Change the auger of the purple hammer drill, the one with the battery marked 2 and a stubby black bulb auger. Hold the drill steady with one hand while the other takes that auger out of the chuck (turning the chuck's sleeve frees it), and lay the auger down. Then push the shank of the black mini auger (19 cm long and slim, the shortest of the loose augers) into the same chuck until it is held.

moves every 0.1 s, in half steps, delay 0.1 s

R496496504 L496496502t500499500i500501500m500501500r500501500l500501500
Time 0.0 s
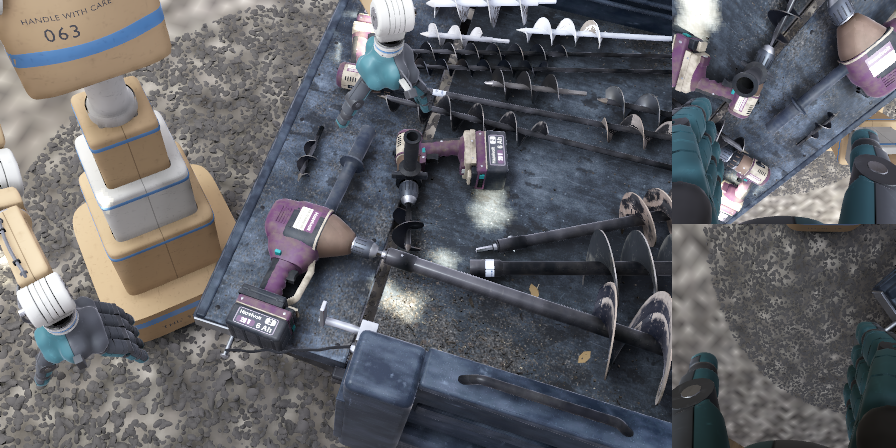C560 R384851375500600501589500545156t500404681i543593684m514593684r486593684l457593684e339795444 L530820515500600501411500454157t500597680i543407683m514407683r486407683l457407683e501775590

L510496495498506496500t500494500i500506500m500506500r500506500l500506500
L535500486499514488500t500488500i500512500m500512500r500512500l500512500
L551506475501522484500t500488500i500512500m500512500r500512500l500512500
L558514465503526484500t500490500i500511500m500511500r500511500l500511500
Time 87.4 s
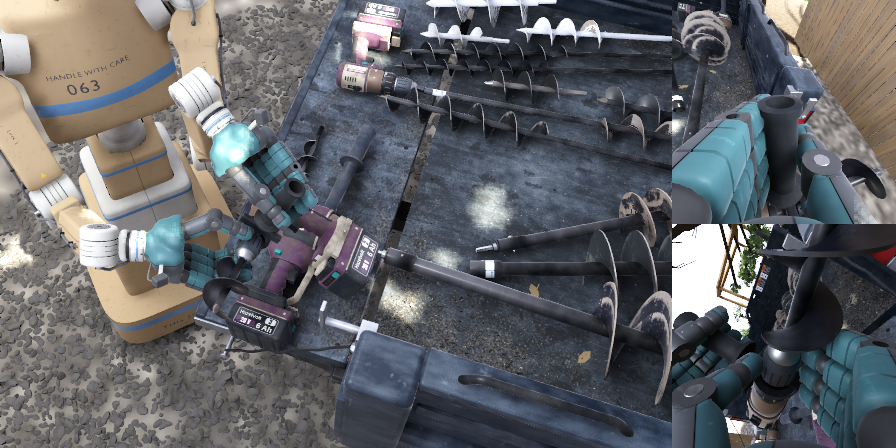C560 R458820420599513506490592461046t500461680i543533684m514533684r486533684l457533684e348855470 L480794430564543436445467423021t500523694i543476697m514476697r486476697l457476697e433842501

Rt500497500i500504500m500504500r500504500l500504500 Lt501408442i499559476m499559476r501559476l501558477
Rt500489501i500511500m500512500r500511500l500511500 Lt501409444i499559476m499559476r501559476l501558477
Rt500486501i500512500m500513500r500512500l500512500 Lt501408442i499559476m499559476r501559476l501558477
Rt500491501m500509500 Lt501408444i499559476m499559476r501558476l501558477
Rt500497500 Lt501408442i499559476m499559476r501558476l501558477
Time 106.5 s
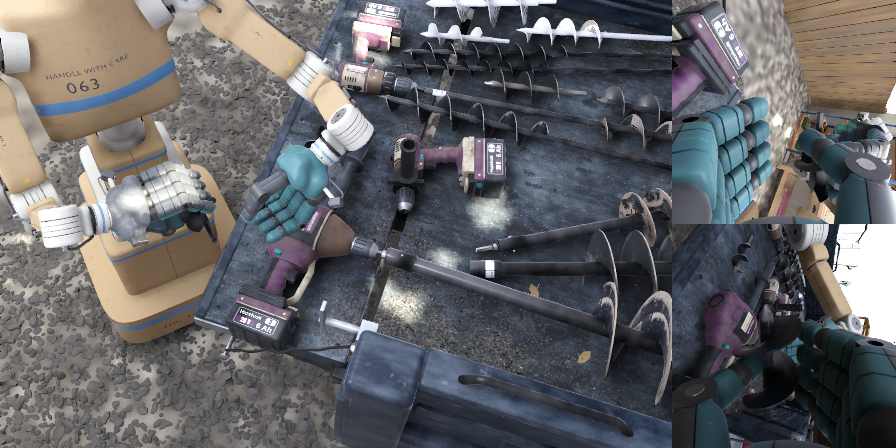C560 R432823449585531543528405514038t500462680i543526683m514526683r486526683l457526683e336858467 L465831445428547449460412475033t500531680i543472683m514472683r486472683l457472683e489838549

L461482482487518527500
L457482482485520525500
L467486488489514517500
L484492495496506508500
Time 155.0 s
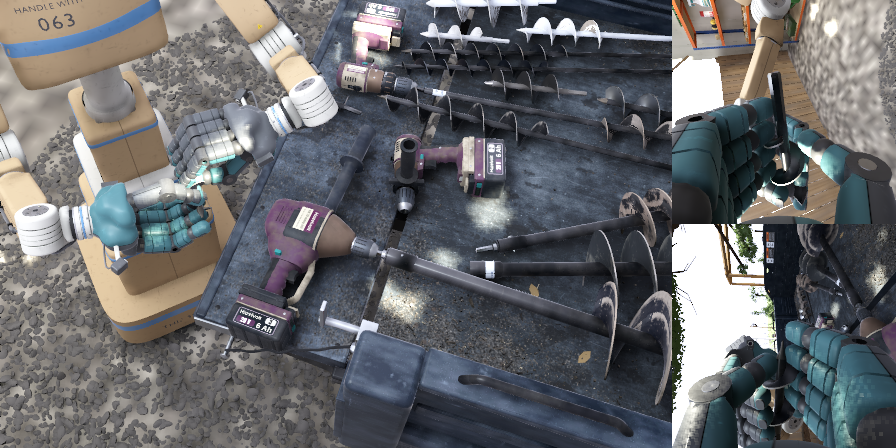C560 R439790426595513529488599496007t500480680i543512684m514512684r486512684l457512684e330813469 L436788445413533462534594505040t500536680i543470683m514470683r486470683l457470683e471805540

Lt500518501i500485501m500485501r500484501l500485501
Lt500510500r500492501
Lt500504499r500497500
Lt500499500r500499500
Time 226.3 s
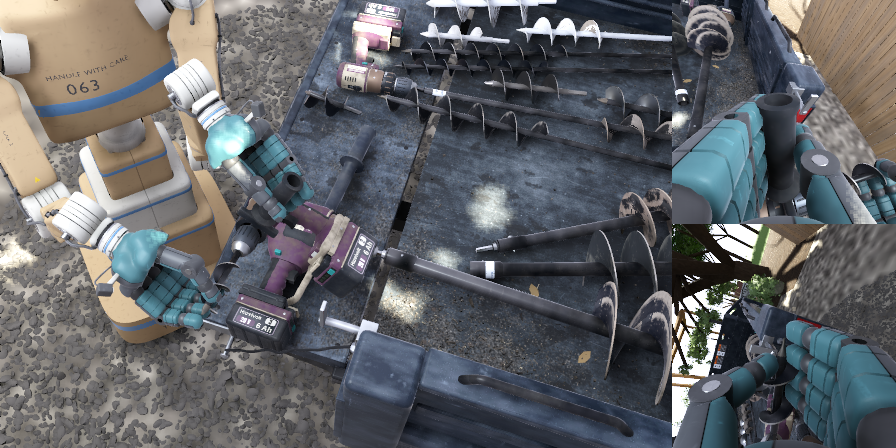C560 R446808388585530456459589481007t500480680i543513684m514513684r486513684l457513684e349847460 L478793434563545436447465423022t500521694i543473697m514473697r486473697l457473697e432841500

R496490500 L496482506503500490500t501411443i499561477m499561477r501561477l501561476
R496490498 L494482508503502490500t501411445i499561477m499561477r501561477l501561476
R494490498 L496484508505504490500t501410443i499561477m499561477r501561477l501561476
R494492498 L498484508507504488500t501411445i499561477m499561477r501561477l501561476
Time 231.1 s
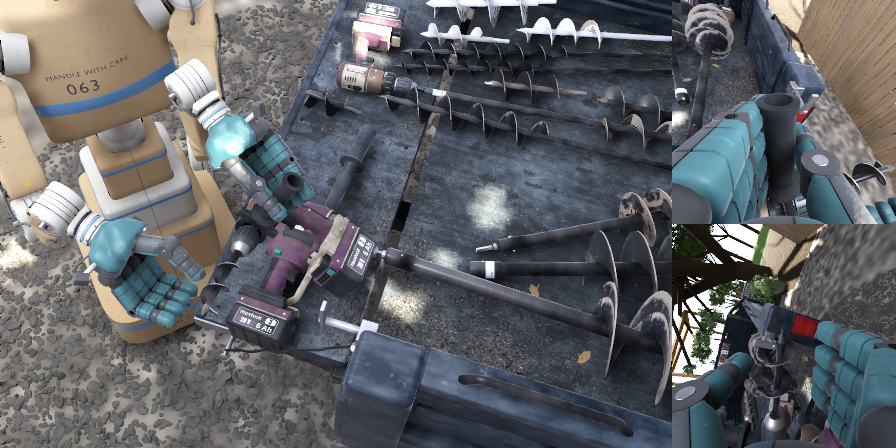C560 R436805392585529456460590482074t500448681i543548683m514548683r486548683l457548683e341849458 L478793434563545436447465423022t500521694i543474697m514474697r486474697l457474697e432841500

Lt501410443i499561476m499561476r501561476l501561476
Lt501411445i499561476m499561476r501561476l501561476
Lt501410443i499561476m499561476r501561476l501561476
R494494504 Lt501411445i499561476m499561476r501561476l501561476
R471488511 L506476502501498490500t501410443i499561476m499561476r501561476l501561476
R443482515 L518472499501494490500t501411445i499561476m499561476r501561476l501561476
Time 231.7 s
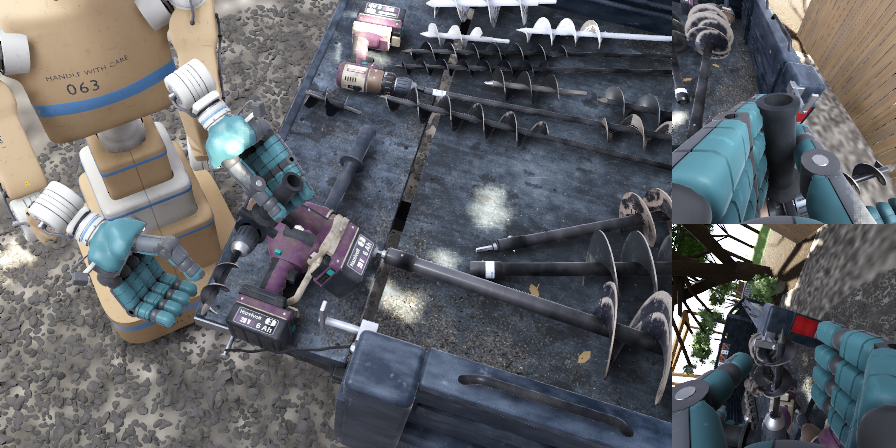C560 R435805392585529457460590482074t500448681i543548683m514548683r486548683l457548683e340849458 L478793434563545437447465423022t500521694i543474697m514474697r486474697l457474697e433841500

R429480512 L536464498501490488500t501410443i499561476m499561476r501561476l501561476
R425480508 L550460497501486488500t501411445i499561476m499561476r501561476l501561476
R426482502 L568456498501482488500t501410443i499561476m499561476r501561476l501561476
R428484494 L580452498501480486500t501411445i499561476m499561476r501561476l501561476
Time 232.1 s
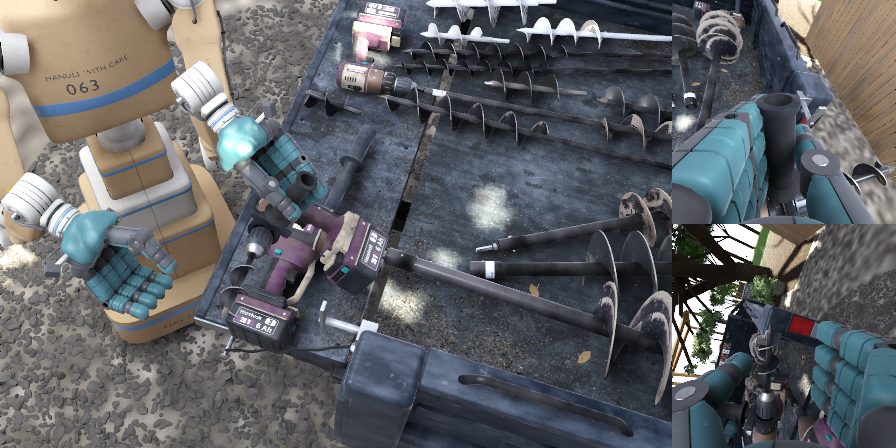C560 R420802394585529456460590482074t500448681i543548683m514548683r486548683l457548683e322849451 L488790432568545443454465418022t500521694i543474697m514474697r486474697l457474697e446836500

R429486488 L586448504501478486500t501410443i499561476m499561476r501561476l501561476
R431488484 L586448510503478486500t501411445i499561476m499561476r501561476l501561476
R452490490 L585454520503478488500t501410443i499561476m499561476r501561476l501561476
R478494497 L585460530501478490500t501411445i499561476m499561476r501561476l501561476
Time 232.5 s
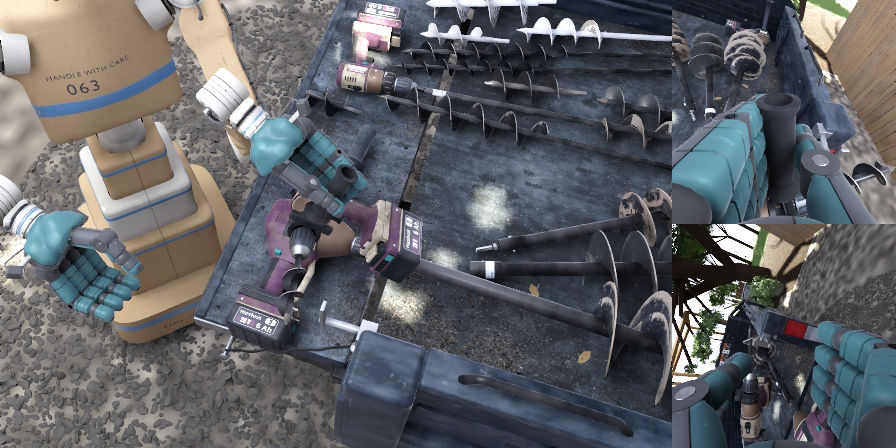C560 R407800391585529456460590483074t500448681i543548683m514548683r486548683l457548683e305844447 L506785433577544453466466412022t500521694i543474697m514474697r486474697l457474697e458829501

L582472540501478490500t501410443i499561476m499561476r501561476l501561476
L580484548503478490500t501411445i499561476m499561476r501561476l501561476
L569500558505480490500t501410443i499561476m499561476r501561476l501561476
L557510565505480490500t501411445i499561476m499561476r501561476l501561476
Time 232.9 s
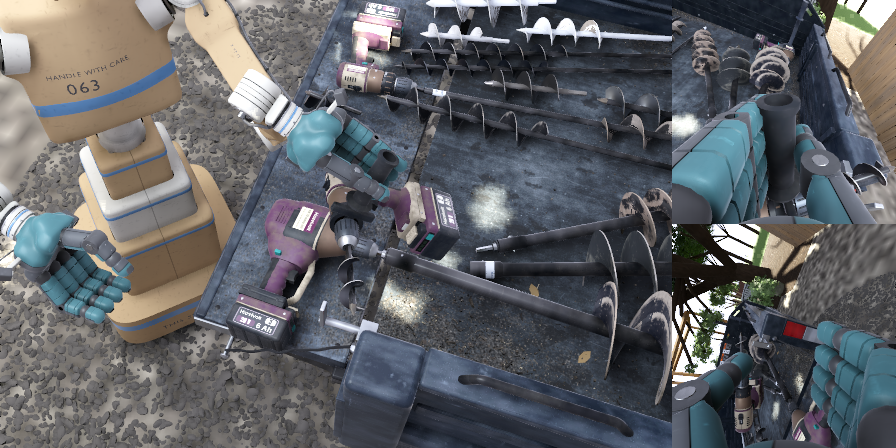C560 R405800390585529456460590482074t500448681i543548683m514548683r486548683l457548683e301842446 L525784440583544466481466408022t500521694i543474697m514474697r486474697l457474697e472824507

L540524570505482488500t501410443i499561476m499561476r501561476l501561476
L528534572507484486500t501411445i499561476m499561476r501561476l501561476
L518542571511486487500t501410443i499561476m499561476r501561476l501561476
L510546571511488487500t501411445i499561476m499561476r501561476l501561476
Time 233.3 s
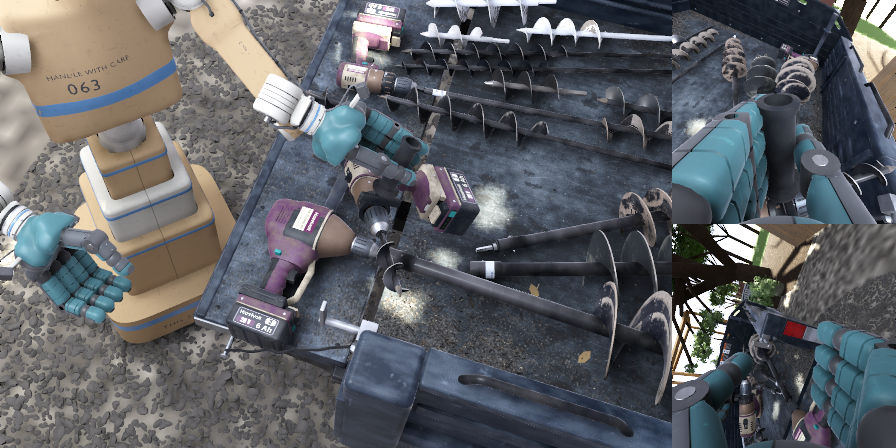C560 R405800391585529456460590482074t500448681i543548683m514548683r486548683l457548683e301842446 L537795456589541479493467406022t500521694i543474697m514474697r486474697l457474697e478834522

L504548570513492485500t501410443i499561476m499561476r501561476l501561476
L500548570515496483500t501411445i499561476m499561476r501561476l501561476
L498546574517498481500t501410443i499561476m499561476r501561476l501561476
L498546576517500481500t501411445i499561476m499561476r501561476l501561476
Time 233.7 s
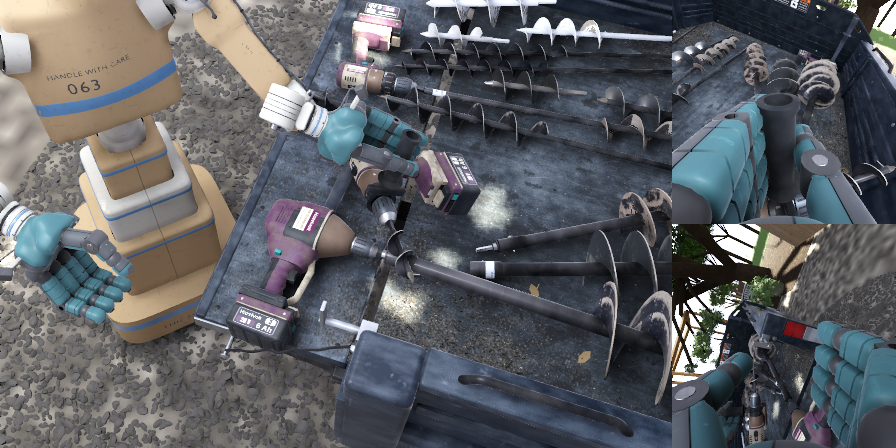C560 R405800391585529456460590482074t500448681i543548683m514548683r486548683l457548683e301842446 L539809472592537485496473404022t500521694i543474697m514474697r486474697l457474697e476847539

L498546578517504479500t501410443i499561476m499561476r501561476l501561476
L500544578517508477500t501411445i499561476m499561476r501561476l501561476
L504540578517512475500t501410443i499561476m499561476r501561476l501561476
L508536581517516475500t501411445i499561476m499561476r501561476l501561476
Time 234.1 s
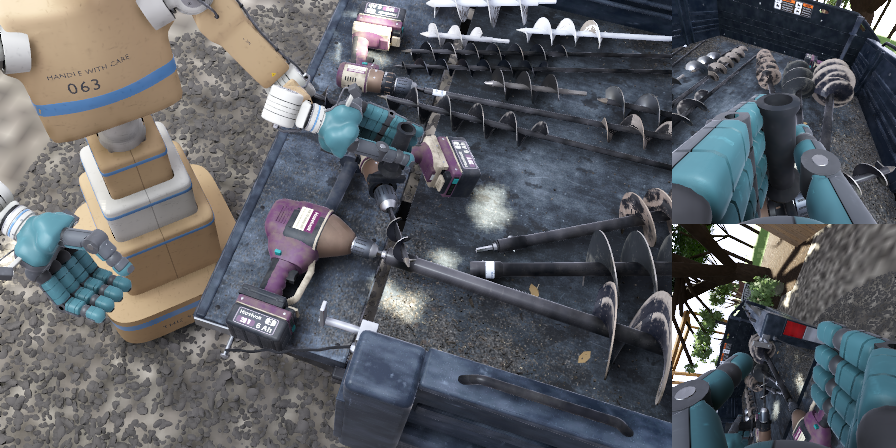C560 R405799391585529456460590482074t500448681i543548683m514548683r486548683l457548683e301842446 L539824488594530484490480403022t500521694i543474697m514474697r486474697l457474697e474856568

L512532577517520475500t501410443i499561476m499561476r501561476l501561476
L514526569517520473500t501411445i499561476m499561476r501561476l501561476
L515516555515520475500t501410443i499561476m499561476r501561476l501561476
L514508545513518475500t501411445i499561476m499561476r501561476l501561476
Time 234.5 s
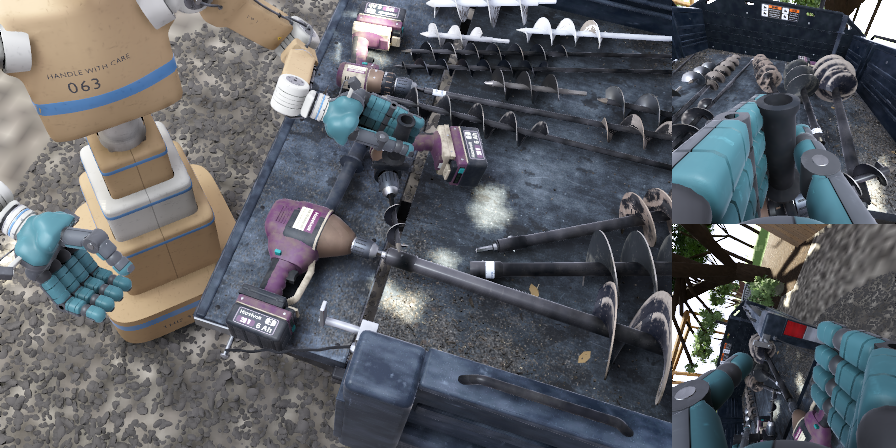C560 R405799391585529456460590482074t500448681i543548683m514548683r486548683l457548683e300842446 L542835503593522472475487404022t500521694i543474697m514474697r486474697l457474697e478845603

L510502533511516477500t501410443i499561476m499561476r501561476l501561476
L509498526511512479500t501411445i499561476m499561476r501561476l501561476
L503488516511506481500t501410443i499561476m499561476r501561476l501561476
Lt501411445i499561476m499561476r501561476l501561476
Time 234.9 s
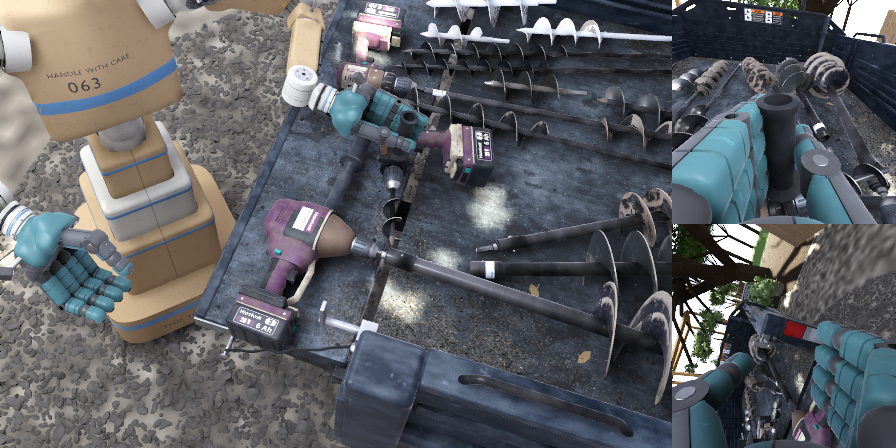C560 R405800391585529456460590482074t500448681i543548683m514548683r486548683l457548683e300842446 L545841509591519463464489407022t500521694i543474697m514474697r486474697l457474697e479833617

Lt501410443i499561476m499561476r501561476l501561476
Lt501411445i499561476m499561476r501561476l501561476
Lt501410443i499561476m499561476r501561476l501561476
Lt501411445i499561476m499561476r501561476l501561476
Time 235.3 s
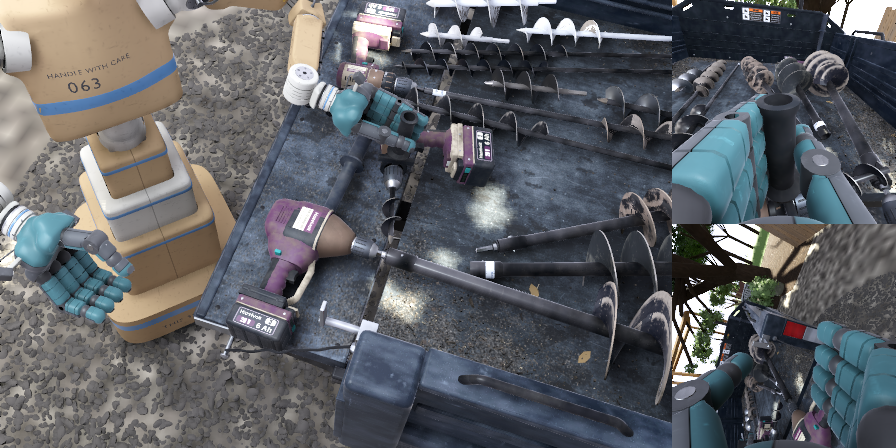C560 R405800391585529456460590482074t500448681i543548683m514548683r486548683l457548683e300842446 L545841509591520463464490407022t500521694i543474697m514474697r486474697l457474697e480833617

Lt501410443i499561476m499561476r501561476l501561476
R494496500 L500478504t501411445i499561476m499561476r501561476l501561476
Lt501410443i499561476m499561476r501561476l501561476
Lt501411445i499561476m499561476r501561476l501561476
Lt501410443i499561476m499561476r501561476l501561476
Lt501411445i499561476m499561476r501561476l501561476
L501480510507502478500t501410443i499561476m499561476r501561476l501561476
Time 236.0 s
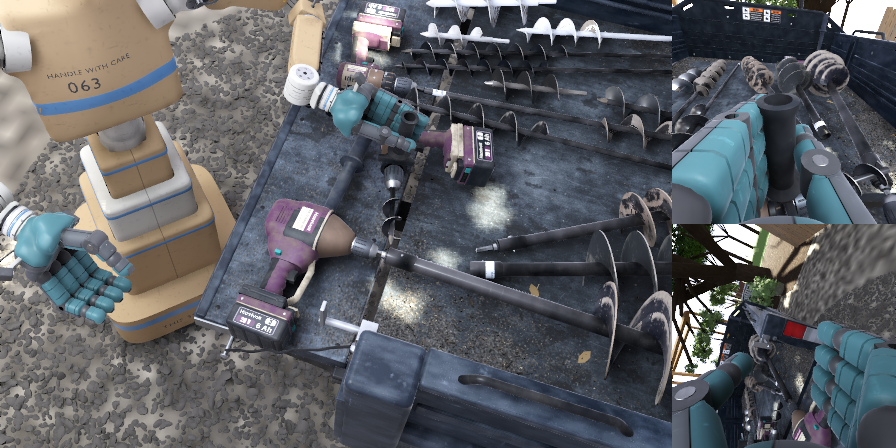C560 R405800390585529456460590482074t500448681i543548683m514548683r486548683l457548683e301842446 L545841509591520463464490407022t500521694i543474697m514474697r486474697l457474697e480833616

L507486516507506476500t501411445i499561476m499561476r501561476l501561476
L513496525509510474500t501410443i498561476m498561476r501561476l501561476
L515506529511514473500t501411445i498561476m498561476r501561476l501561476
L515514529510514470500t501410443i498561476m498561476r501561476l501561476
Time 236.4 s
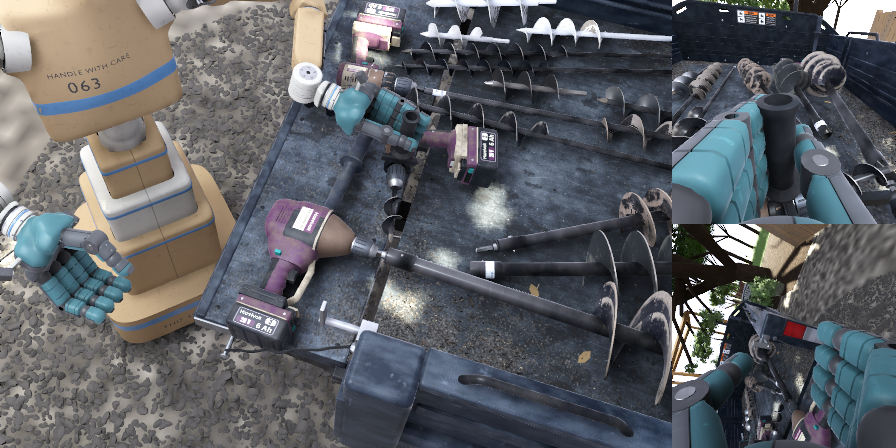C560 R405799390585529456460590482074t500448681i543548683m514548683r486548683l457548683e301842446 L547845513589517457458492410022t500521694i543474697m514474697r486474697l457474697e479825624

L511514525510512470500t501411445i498561476m498561476r501561476l501561476
L507512516510508470500t501410443i498561476m498561476r501561476l501561476
L503506510510506470500t501411445i498561476m498561476r501561476l501561476
L502504506509504472500t501410443i498561476m498561476r501561476l501561476
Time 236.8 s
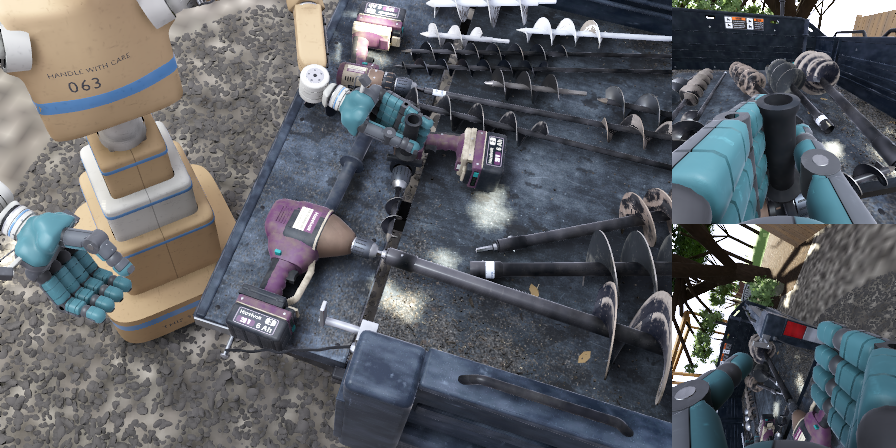C560 R405799391585529456460590482074t500448681i543548683m514548683r486548683l457548683e300842446 L550852516586512451451496413022t500521694i543474697m514474697r486474697l457474697e475826628

L498502502507502472500t501411445i498561476m498561476r501561476l501561476
L498502500507502474500t502410443i498561476m498561476r501561476l501561476
L498502500t501411445i498561476m498561476r501561476l502561476
L498500500505500484500t502410443i498561476m498561476r501560476l502561476
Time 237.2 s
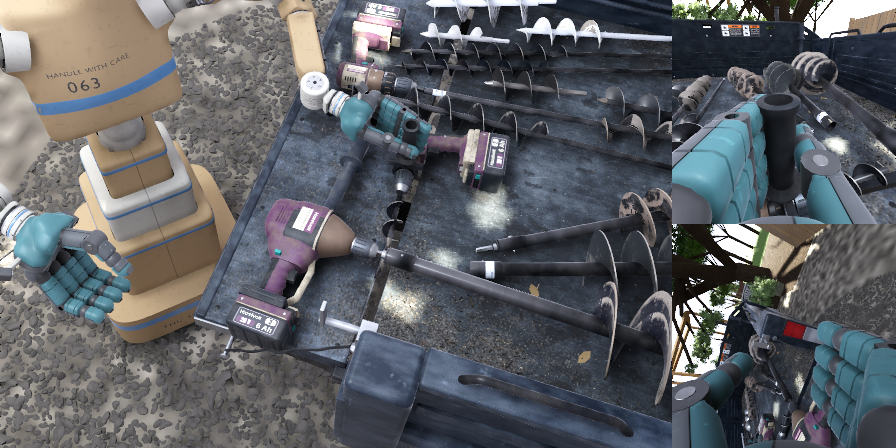C560 R405800390585529456460590482074t500448681i543548683m514548683r486548683l457548683e301842446 L549857516586508450450501414022t500522694i543474697m514474697r486474697l457474697e468835627

L500498500503500490500t502411445i498560476m498560476r501560476l502561476
L500498502500500494500t502410443i498560476m498560476r501560476l502560476
L502500502498500498500t502410444i498560477m498560477r501560476l502560476
L502500502498500500500t502410443i498560477m498560477r502560477l502560477
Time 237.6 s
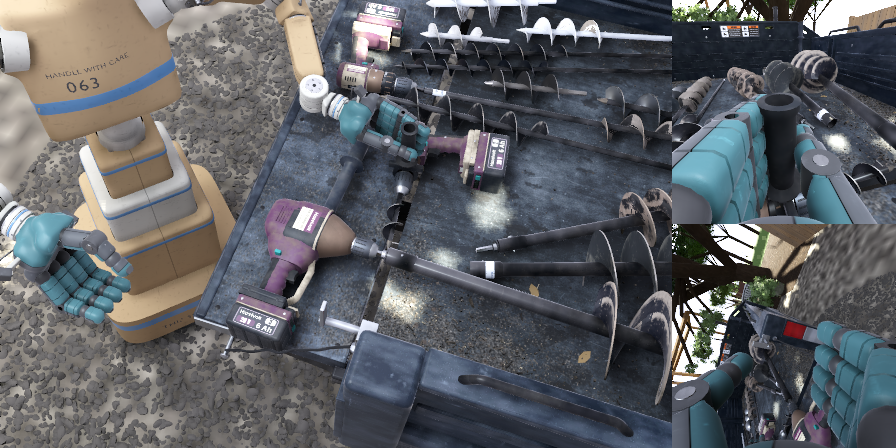C560 R405799390585529456460590482074t500448681i543548683m514548683r486548683l457548683e301843446 L549858515586508450450503414022t500522694i543475697m514475697r486475697l457475697e467837626

L502500504t502410444i498560477m498560477r502560477l502560477
Lt502409443i498560477m498560477r502560477l502560477
Lt502410444i498560476m498560476r502560476l502560476
Lt502409443i498560476m498560476r502560476l502561476
Lt500444479i500503500m500503500r500503500l500503500
Lt500467491i500493500m500492500r500492500l500493500
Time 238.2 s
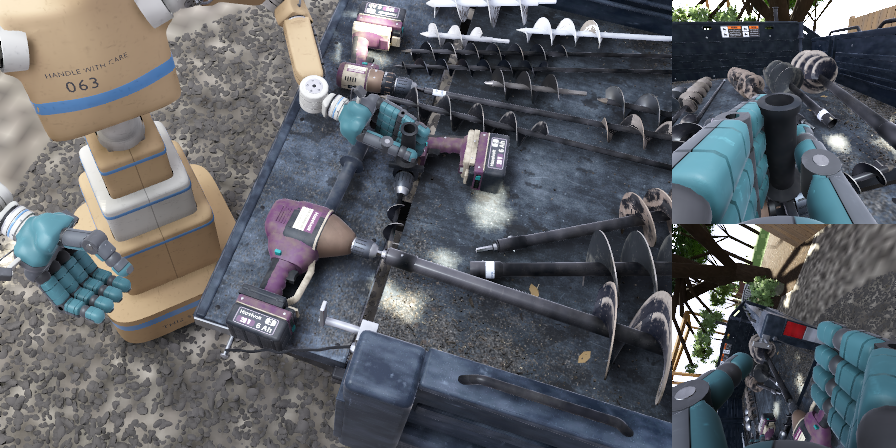C560 R405800390585529456460590482074t500448681i543548683m514548683r486548683l457548683e302843446 L549858515586508450450503413022t500522694i543474697m514474697r486474697l457474697e467838626

Lt500509500i500465497m500465497r500465497l500465497
Lt500556496i500446489m500446489r500446489l500446489
R496496502 Lt500575491
Li500473492m500473492r500473492l500473492
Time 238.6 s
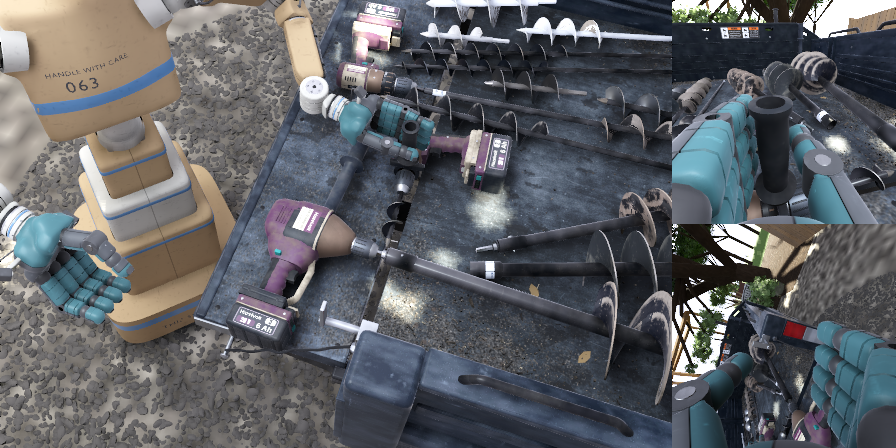C560 R405800390585529456460590482074t500448681i543548683m514548683r486548683l457548683e302843446 L549858514586507450450502413059t500526694i543441695m514441695r486441695l457441695e467838625

Li500486494m500486494r500486494l500486494
Lt500526490i500490495m500490495r500490495l500490495
hold
L492492506i500496498m500496498r500496498l500496498
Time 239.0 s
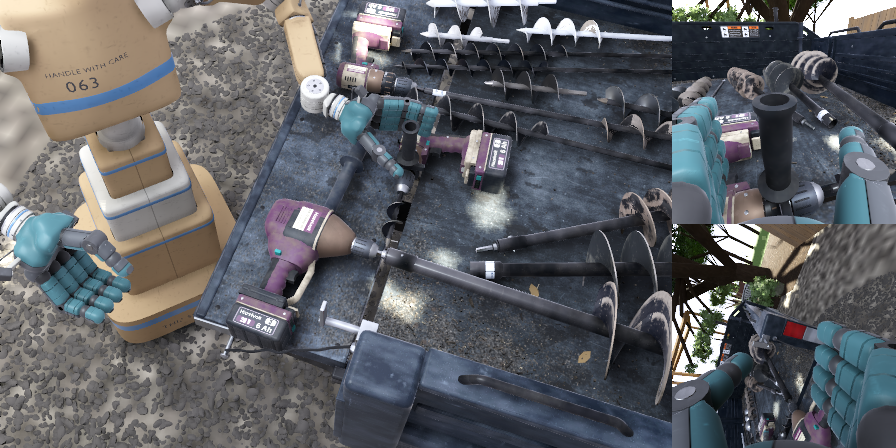C560 R405800390585529456460590482074t500448681i543548683m514548683r486548683l457548683e302843446 L550858515586508450450502414150t500586685i543411685m514411685r486411685l457411685e467838626

L481476511
L471460519
L461446524
L457442526
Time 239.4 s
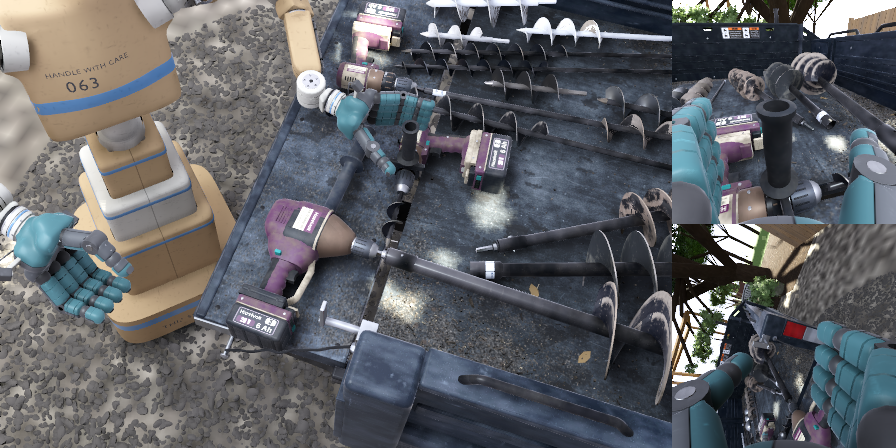C560 R405800390585529456460590482074t500448681i543548683m514548683r486548683l457548683e302843446 L546854517586508450450502414157t500596681i543407684m514407684r486407684l457407684e468832629

L459446524
L469460518
L485478509
L496492504
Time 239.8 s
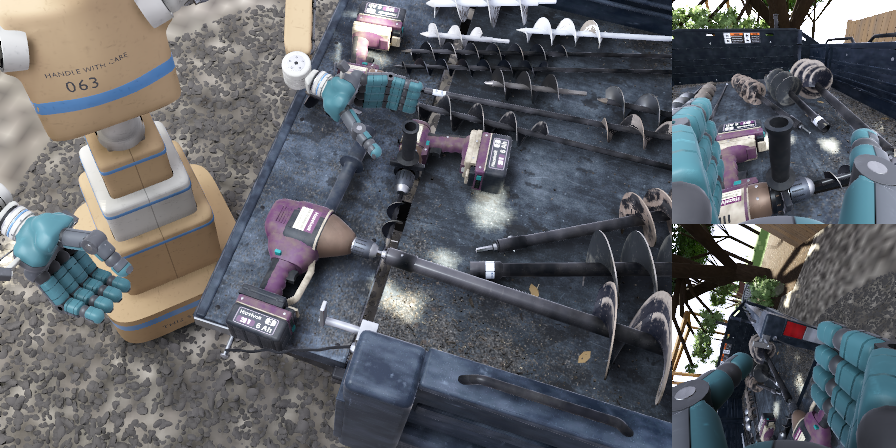C560 R405800390585529456460590482074t500448681i543548683m514548683r486548683l457548683e302843446 L538844522586508450449502414157t500596680i543407684m514407684r486407684l457407684e475814634

hold
hold
R496494502 L498492502
R496484502e506490498 L498482502e504492496
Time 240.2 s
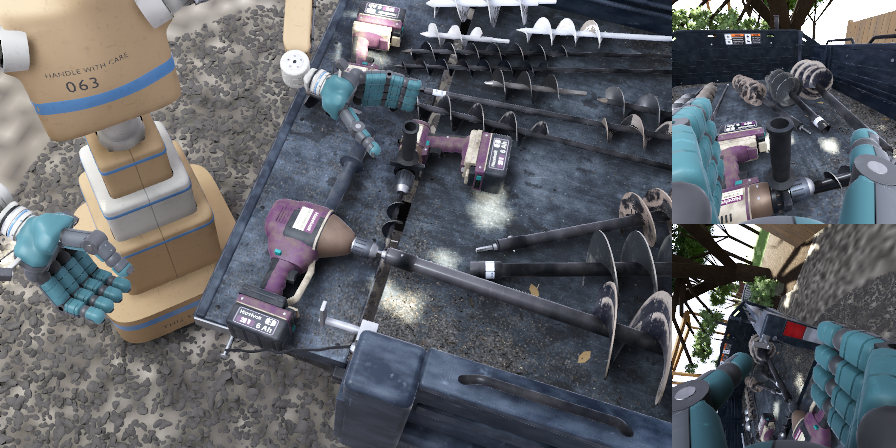C560 R405799390585529456460590482074t500448681i543548683m514548683r486548683l457548683e302843446 L538844522586508450450502414157t500596680i543407684m514407684r486407684l457407684e475814634

R496472502e508476500 L498470502e500482498
R496460502e508464502 L498458502e498474498
R496452502e508456500 L498450502e502460498
R496446500e510452497 L498444502e510450497
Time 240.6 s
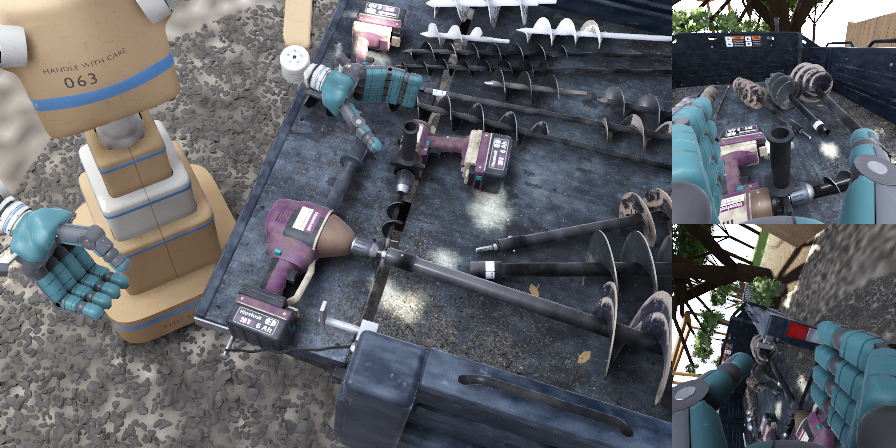C560 R405793390585529456460590482074t500448681i543548683m514548683r486548683l457548683e302835446 L538837522586508450450502414157t500596680i543407684m514407684r486407684l457407684e476806634

R496450500e508456498 L496448502e504458496
R496456502e508460500 L498454502e498470498
R496458502e508462502 L498456502e496474498
R498456502e510462503 L498456502e496472498
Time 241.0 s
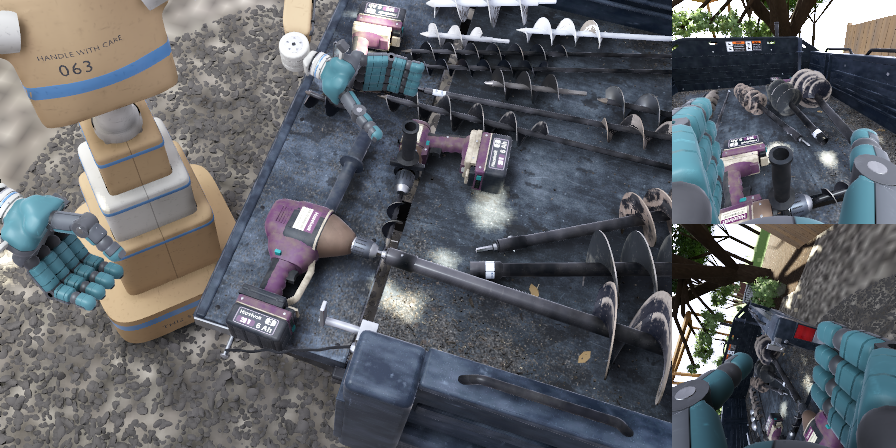C560 R405784390585529456460590482074t500448681i543548683m514548683r486548683l457548683e302828445 L538828522586508450450502414157t500596680i543407684m514407684r486407684l457407684e477798634

R498458502e510462503 L498456502e496472498
R496458500e508462502 L498456502e496472498
R496460500e506462502 L496456502e496474498
R496458502e508462500 L496456502e498470498
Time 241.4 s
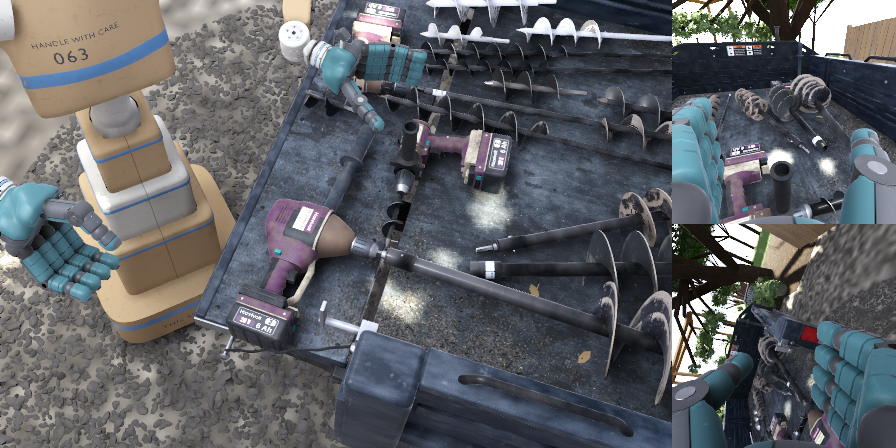C560 R405775390585529456460590482074t500448681i543548683m514548683r486548683l457548683e303819446 L538819522586508450450502414157t500596680i543407684m514407684r486407684l457407684e477790635

R496460502e508464502 L498460502e496474498
R496460502e508464502 L498460502e496476498
R496460500e508464502 L498458502e496474498
R496464500e508466504 L496462502e490482499
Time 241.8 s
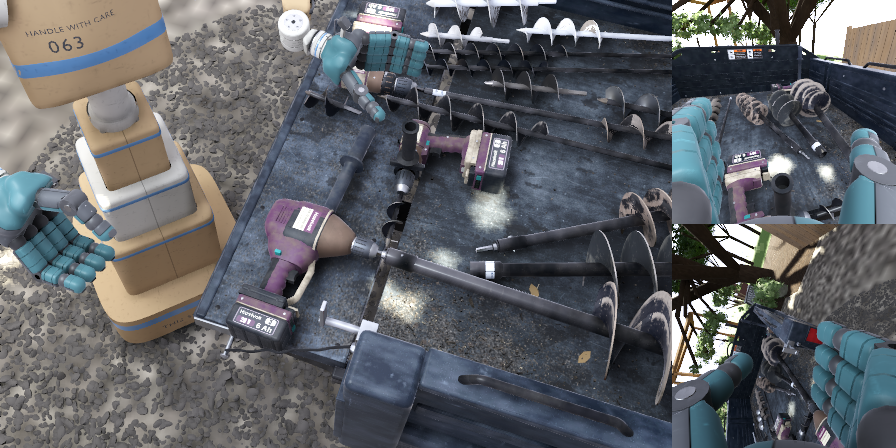C560 R405766390585529456460590482074t500448681i543548683m514548683r486548683l457548683e303808446 L538810522586508450450502414157t500596680i543407684m514407684r486407684l457407684e476781635

R496476502e508476508 L496474502e482500499
R496490502 Le486508497
hold
L498496502
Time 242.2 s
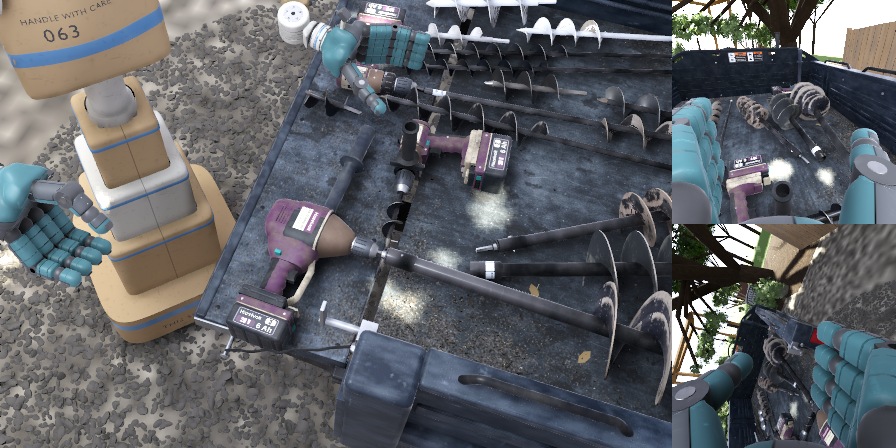C560 R405762390585529456460590482074t500448681i543548683m514548683r486548683l457548683e303805447 L538806522586508450450502414157t500596680i543407684m514407684r486407684l457407684e473780635

hold
hold
hold
hold
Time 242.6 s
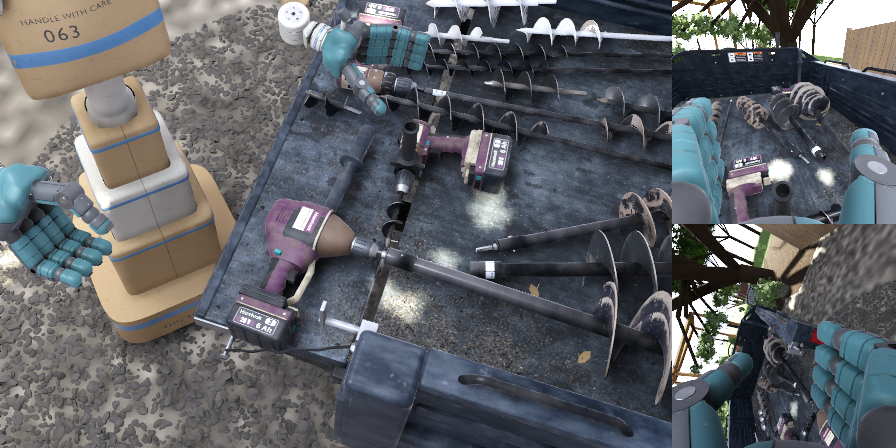C560 R405762390585529456460590482074t500448681i543548683m514548683r486548683l457548683e303805447 L538806522586508450450502414157t500596680i543407684m514407684r486407684l457407684e474780635

hold
hold
hold
hold
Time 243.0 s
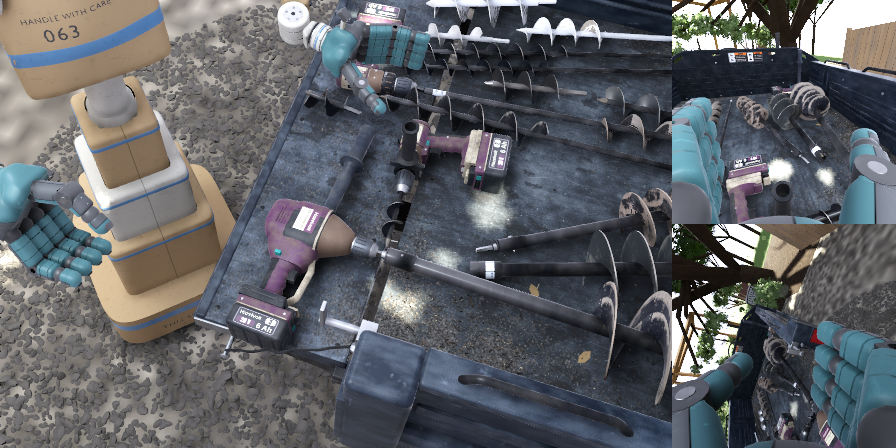C560 R405762390585529456460590482074t500448681i543548683m514548683r486548683l457548683e303805447 L538806522586508450450502414157t500596680i543407684m514407684r486407684l457407684e474780635

hold
hold
hold
hold
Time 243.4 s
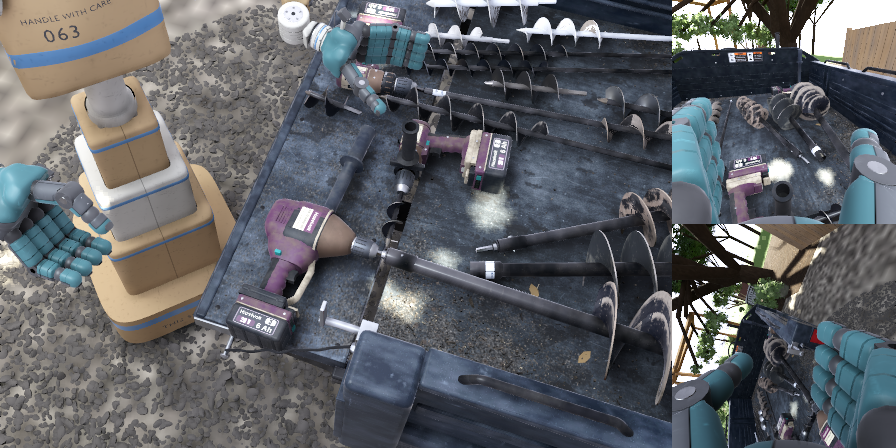C560 R405762390585529456460590482074t500448681i543548683m514548683r486548683l457548683e303805447 L538806522586508450450502414157t500596680i543407684m514407684r486407684l457407684e474780635

done
